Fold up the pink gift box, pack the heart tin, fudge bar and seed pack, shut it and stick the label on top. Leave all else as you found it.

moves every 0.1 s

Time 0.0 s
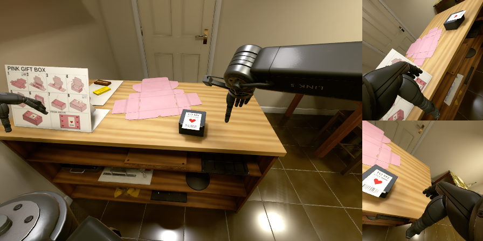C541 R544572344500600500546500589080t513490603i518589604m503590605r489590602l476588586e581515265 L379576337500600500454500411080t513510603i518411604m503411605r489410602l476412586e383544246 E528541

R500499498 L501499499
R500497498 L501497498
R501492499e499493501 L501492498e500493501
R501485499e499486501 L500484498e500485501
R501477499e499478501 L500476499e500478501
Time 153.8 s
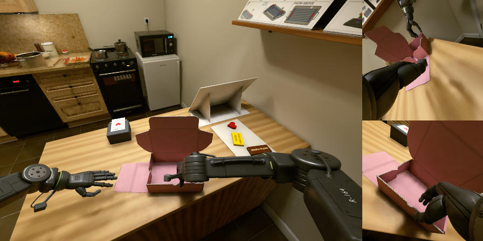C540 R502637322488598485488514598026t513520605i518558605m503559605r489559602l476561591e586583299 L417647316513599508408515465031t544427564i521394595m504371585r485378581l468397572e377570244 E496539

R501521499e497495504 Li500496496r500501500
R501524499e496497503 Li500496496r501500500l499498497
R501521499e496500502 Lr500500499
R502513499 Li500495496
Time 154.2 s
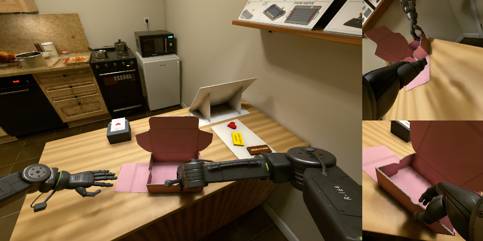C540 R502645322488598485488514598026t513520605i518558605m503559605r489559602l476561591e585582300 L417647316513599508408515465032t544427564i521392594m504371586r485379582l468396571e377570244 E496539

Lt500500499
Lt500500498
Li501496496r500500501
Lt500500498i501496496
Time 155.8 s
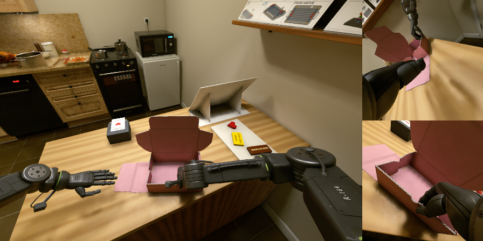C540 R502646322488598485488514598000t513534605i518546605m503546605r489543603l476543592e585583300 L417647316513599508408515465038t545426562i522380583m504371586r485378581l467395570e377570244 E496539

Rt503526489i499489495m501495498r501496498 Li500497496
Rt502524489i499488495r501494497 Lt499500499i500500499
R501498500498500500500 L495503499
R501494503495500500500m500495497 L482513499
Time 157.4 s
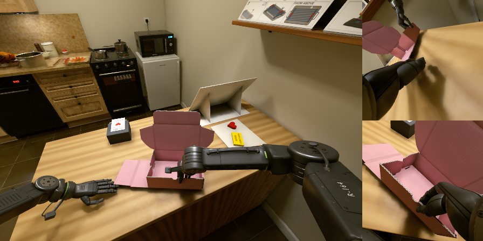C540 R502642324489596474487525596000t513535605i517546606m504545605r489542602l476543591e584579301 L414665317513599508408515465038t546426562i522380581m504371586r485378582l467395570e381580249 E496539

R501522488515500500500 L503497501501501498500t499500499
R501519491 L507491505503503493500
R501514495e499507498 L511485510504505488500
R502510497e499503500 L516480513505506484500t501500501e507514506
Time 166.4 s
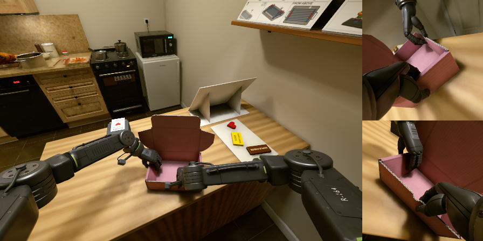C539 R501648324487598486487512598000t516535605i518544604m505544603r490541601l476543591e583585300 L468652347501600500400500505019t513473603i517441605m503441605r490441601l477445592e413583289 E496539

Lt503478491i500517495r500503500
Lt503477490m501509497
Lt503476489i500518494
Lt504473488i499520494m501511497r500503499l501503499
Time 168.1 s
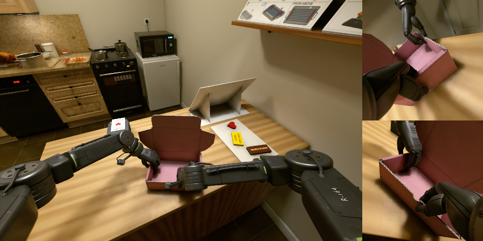C539 R501648324487598486487512598000t515535605i518544604m505544603r490541601l476543591e584585300 L468653347500600500400500505003t512467602i514451604m503451604r490450601l476450592e413583289 E496539

Rt500507498i500497499m500499500r500499500
Rt500499500i501500500m500501500r500501500l500501500
R501511496t500498500i502501500m500501500r500501500l500502500 Lr500503499l500501500
Rt499498500i501501500m500502500r500502500l500503500
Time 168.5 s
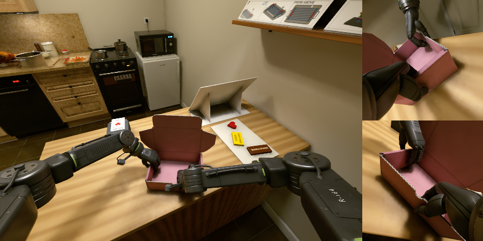C540 R501652322488598485488514598001t516533605i518547605m505545603r489542601l477544591e583586299 L468652346500600500400500505003t512467602i514451604m503450604r489450601l476450592e413583288 E496539

Rt499498499i501502499m500503500r500503500l500503500
Rt499492500i501506500m500508501r499510500l500507500
Rt498489500i500511500m499513502r500513500l500510500
Rt498491500i500512500m499510501r500511501
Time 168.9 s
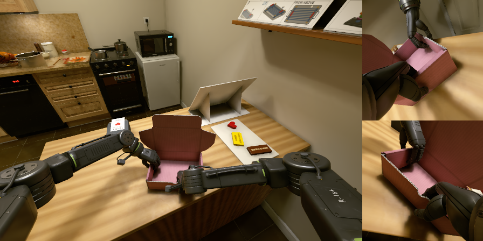C540 R502652322488598484488514598018t514525605i519556605m504556605r489553601l476553591e583586298 L468652346500600500400500505003t512467602i514451604m503450604r489450601l476450592e413583288 E496539

Ri499510500m499504501l500508500
Ri499503500m499499500 Lt506472484i503518492m501508496r501504499l500502500
Rt499500500i499498501
Ri500494500
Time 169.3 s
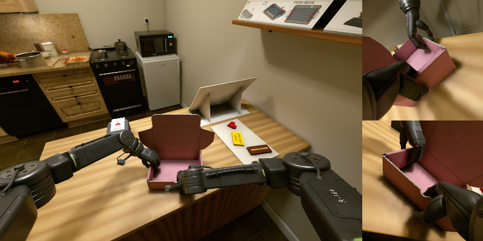C540 R502652322488598484488514598024t513522605i518561605m503558605r489557602l476559591e583586298 L468652346500600500400500505003t513467602i513451604m503451604r490451601l476451592e413583288 E496539

Ri500495500m500499500
R500496499
R500485500500502500500
R499473501500504500500e499485507
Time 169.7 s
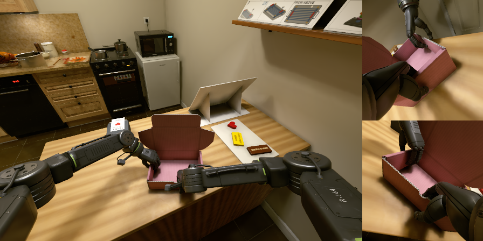C540 R501649322488598484489514598022t513522605i518558605m503557605r489557602l476559591e583585299 L468652346500600500400500505003t513467602i514451604m503451604r490451601l476451592e413583288 E496539

R499465501500505500500i500497500e497471513 Lr500504498l499500500
R498463501501504499500i500498500e494462516
R494465500504501499500i500499500e489461516
R490467499508499498500e485466514 Lt504472485m500509496l502500500
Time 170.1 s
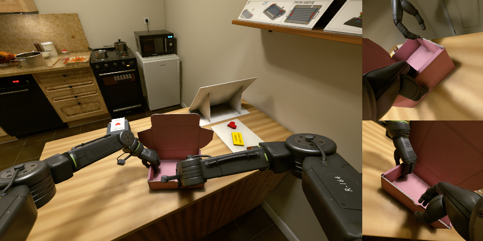C540 R500637322488598488493511599021t513522605i518556605m503557605r489557602l476559591e582574303 L468652346500600500400500505003t513467602i514451604m503451604r490452601l475451592e413583288 E496539

R485470498513496497500i500501500e479468514
R485475498514495497500e477472512 Lt504473485i503519491l502501500
R489484499510496498500
R495493499505498499500
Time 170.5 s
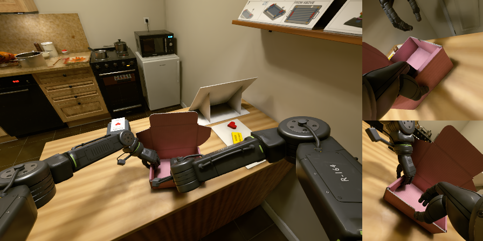C540 R496629323491600501488497599022t513522605i518557605m503557605r489557602l476559591e575564308 L468652346500600500400500505003t514466603i515450605m502451604r490453600l477452592e413583288 E496539

hold
hold
hold
hold
Lt502473485i501518491
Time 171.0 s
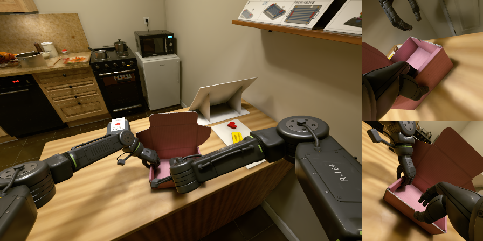C540 R495629323491600502488497599022t513522605i518557605m503557605r489557602l476559591e575564308 L468652346500600500400500505003t514466603i515450605m502451604r490453600l477452592e413583288 E496539

hold
Li499516493
Lt498472484i494507498m501507496
hold
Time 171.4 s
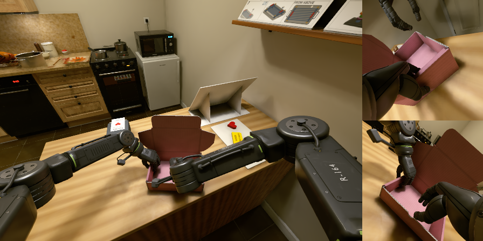C540 R495629323491600502488497599022t513522605i518557605m503557605r489557602l476559591e575564308 L468652346500600500400500505003t515467603i521451605m503451604r490452601l477452592e413583288 E496539

Lt500470483i496513495m501510495l501503499
L501500499t500472485i497518493m501512495l502503499
hold
Rt502501500i500503500
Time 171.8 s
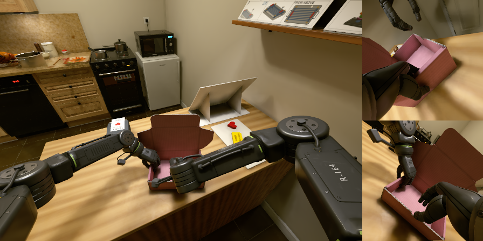C540 R495629323491600502488497599022t513522605i518557605m503557605r489557602l476559591e575564308 L468652346500600500400500505003t515467603i523451605m502452604r490452601l478453592e413583288 E496539

Rt521511498i501515501m500510503r500504501 Lt500470483i494514494
R500500499t539527488i502538494m500529503r499519502l498508500
Rt540542475i504554480m500553494r497543496l494523496
Rt520549464i503543479m501558480r497552485l491535487 Li498518492
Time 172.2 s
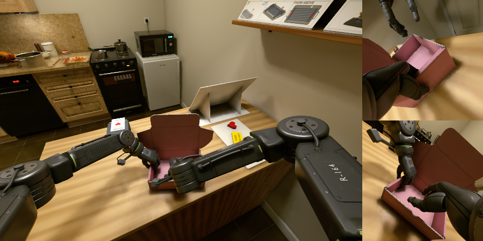C540 R495629323491600502488497599032t551545595i520594601m503587609r488578604l474568591e575564308 L468652346500600500400500505003t515467603i518450605m502452604r490452601l478453592e413583288 E496539

Rt497541467m501537482r497544478l493534482
Rt488525481i501510491l496521485
Rt493509494i500501499m500506494r500506495l500506495 Lt499469483i493513494m502510494r500503499
Rt498496504i495484513m499488508r501493506
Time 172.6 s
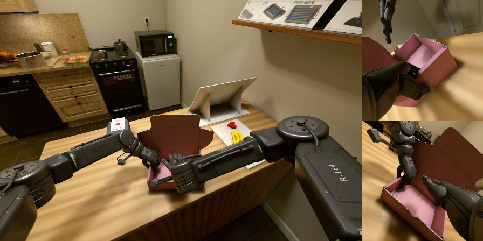C540 R495629323491600502488497599023t550585563i522618584m504624590r485621584l467601574e575564308 L468652346500600500400500505003t516468603i524452605m503452604r490453600l479454591e413583288 E496539

Rt495483510i492456524m499449515r502460518l501487509 Li493515494
Rt487472510i494433519m501419492r504426501l507452510 Li496517493l500501500
Rt476464502i497443508m502430463r505426469l512436487
Rt475467494i499467499r505456455l511451468
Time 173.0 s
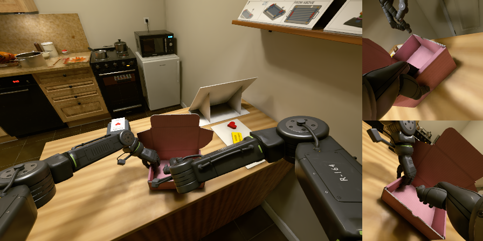C540 R495629323491600502488497599000t536560574i515552608m505547587r490546588l473552584e575564308 L468652346500600500400500505003t516467603i523451606m505452604r489453601l478453592e413583288 E496539

Rt483479494i499492498m499490479l509480469
Rt491489498 Li493516493m499511494r501504498l501501499
Rt497498498i500497499m501500496r500500496l501499495
R494500500502498500500t498499499i500497499l500500496e493497502
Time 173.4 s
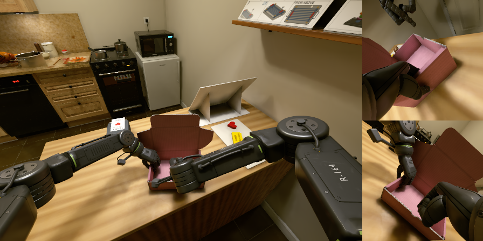C540 R495629323491600502488497599000t519538569i514542605m505537565r492533556l481532553e575564308 L468652346500600500400500505003t516467604i521451606m505452604r490453600l479453591e413583288 E496539

R480500503507493500500t499499499e480495505 Li495518492l501500500
R466500505511488500500t499499499e471496507
R458500506514485500500e467501506
R456501506515484500500e466505504
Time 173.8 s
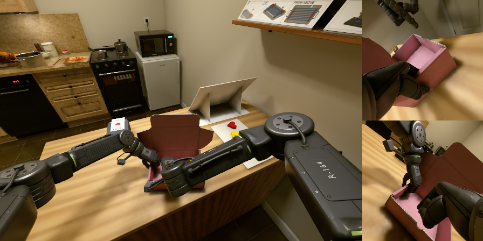C540 R486629325491599511476487596000t518537568i515539604m506537562r492534555l481533550e566563310 L468652346500600500400500505003t515467604i522451606m504452604r490453600l480453591e413583288 E496539

R456501506515484501500e466507502 Ll500499500
R460504506514485501500e471507501
R468510504511488501500 Li495518491l498500500
R478513503508492501500
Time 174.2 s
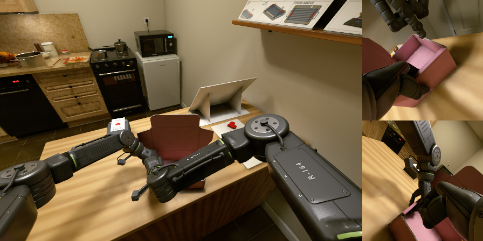C540 R471631328487596525460472587000t518537567i515539604m506537562r492534555l481533550e555566310 L468652346500600500400500505003t515467604i520451606m504452604r490453600l479452591e413583288 E496539

R489510501
R497504500502498501500
hold
R501500499
